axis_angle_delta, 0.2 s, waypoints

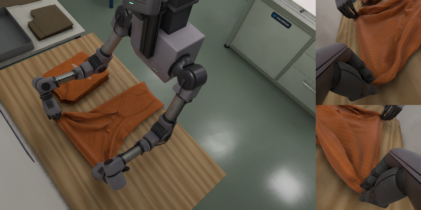R 492 -244 41, 0 1 -100, 11 99 1, 2, tips 14 34 126, 21 50 125, 5 52 128, -11 48 122, -28 49 109. L 482 193 45, 0 -4 -100, -14 99 -4, 0, tips 15 -37 126, 21 -52 126, 5 -52 127, -11 -48 122, -28 -48 109. Base. Camera 678 537 1362, -45 -31 -84, -74 65 16

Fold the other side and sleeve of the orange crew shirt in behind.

right position: 0.0 -0.8 -0.2; rotation: -0.86 -0.02 -0.52 0.2; gripper: 0.0; thumb: 0.3 2.8 -1.1; index: -0.1 -1.3 -0.6; middle: 0.0 -1.1 -0.6; ring: 0.0 0.0 0.0; little: 0.0 0.0 0.0
left position: 0.3 -1.0 -0.4; rotation: 1.00 -0.05 0.04 0.1; thumb: 0.4 -3.4 -1.6; index: -0.1 1.6 -0.7; middle: 0.0 1.1 -0.6; ring: 0.0 0.0 0.0; little: 0.0 -0.1 0.0
base: 0.0 0.0 0.0
